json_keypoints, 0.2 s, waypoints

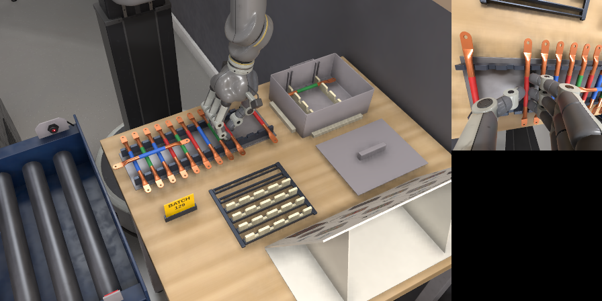R 495 29 878, 0 -21 -98, -2 -98 21, 4, tips 0 -15 175, 30 12 178, 0 12 178, -30 12 178. Base. Camera 1222 -352 1714, -58 30 -75, 47 88 -1
{"arm": {"points": [495.7, 53.9, 995.5, 495.6, 40.7, 875.7, 495.1, 17.4, 880.6], "thumb": [0.0, -15.0, 175.1], "index": [30.3, 11.8, 178.4], "middle": [0.0, 12.1, 178.0], "ring": [-30.3, 12.2, 178.0]}, "base": [0.0, 0.0, 0.000]}

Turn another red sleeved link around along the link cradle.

{"arm": {"points": [495.7, 54.0, 1000.4, 495.6, 38.9, 880.9, 495.2, 19.3, 885.1], "thumb": [0.0, -0.8, 169.0], "index": [30.3, 2.9, 175.3], "middle": [0.0, 4.1, 175.2], "ring": [-30.3, 4.2, 175.0]}, "base": [0.2, 0.0, 0.000]}
